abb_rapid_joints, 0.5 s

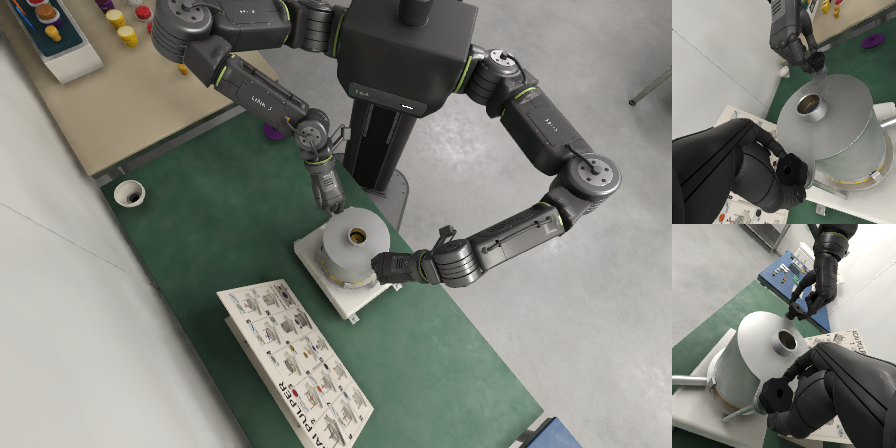R joints 122 40 -122 134 66 -44 64, 408 -50 1025, -2 -1 -100, 74 67 -2, 18, tips 8 18 104, 13 60 105, 5 37 55, -8 33 50, -18 34 45. L joints 102 45 -105 94 123 -55 -45, 525 113 1027, 0 1 -100, -12 99 1, 19, tips 14 -17 105, 13 -61 106, 6 -36 55, -8 -33 50, -18 -33 45. Torso joints 736. Base. Camera 775 12 1844, -36 -4 -93, -30 95 7
T_ROB_R: MoveAbsJ [121.8,39.7,-121.7,134.0,66.5,-44.3,63.7], vmax, fine, tool0;
T_ROB_R: g_MoveTo 18.0;
T_ROB_R: Set_thumb [7.9,17.8,103.9];
T_ROB_R: Set_index [13.5,59.8,105.2];
T_ROB_R: Set_middle [5.5,36.9,55.5];
T_ROB_R: Set_ring [-7.8,33.4,50.4];
T_ROB_R: Set_little [-17.6,33.6,45.4];
T_ROB_L: MoveAbsJ [101.7,44.5,-104.7,93.7,123.0,-54.5,-44.9], vmax, fine, tool0;
T_ROB_L: g_MoveTo 18.8;
T_ROB_L: Set_thumb [13.8,-17.3,104.5];
T_ROB_L: Set_index [13.4,-61.1,105.6];
T_ROB_L: Set_middle [5.6,-36.4,55.2];
T_ROB_L: Set_ring [-7.8,-33.5,50.0];
T_ROB_L: Set_little [-17.6,-33.1,45.2];
Set_torso [736.0];
Set_base [0.0,0.0,0.0];

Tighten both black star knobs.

T_ROB_R: MoveAbsJ [120.3,35.0,-118.2,136.7,59.8,-59.1,89.1], vmax, fine, tool0;
T_ROB_R: g_MoveTo 4.1;
T_ROB_R: Set_thumb [17.2,36.3,100.0];
T_ROB_R: Set_index [14.5,44.0,101.2];
T_ROB_R: Set_middle [5.5,37.5,52.9];
T_ROB_R: Set_ring [-8.8,34.4,48.1];
T_ROB_R: Set_little [-17.7,34.6,43.2];
T_ROB_L: MoveAbsJ [98.1,40.3,-100.4,84.8,130.1,-67.3,-66.0], vmax, fine, tool0;
T_ROB_L: g_MoveTo 4.8;
T_ROB_L: Set_thumb [14.2,-34.1,100.5];
T_ROB_L: Set_index [15.5,-41.4,100.3];
T_ROB_L: Set_middle [5.6,-37.8,53.1];
T_ROB_L: Set_ring [-8.8,-34.4,47.7];
T_ROB_L: Set_little [-17.8,-34.8,43.0];
Set_base [0.0,0.1,0.0];
